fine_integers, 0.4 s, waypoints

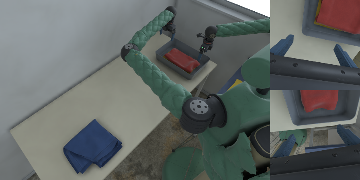R 670 -167 231, 1 0 -100, 61 -79 0, 110. L 918 43 262, 0 0 -100, -86 -51 0, 108. Base. Camera -229 594 1219, 57 -14 -81, -24 -97 -1
66964,-16681,23061,-29717,-10171,-87,10993,91774,4311,26191,-27278,15520,31,10802,0,0,0

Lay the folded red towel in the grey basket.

66018,-16912,23227,-30244,-8429,-79,10992,91792,4314,26177,-27276,15518,35,10802,0,2,-1
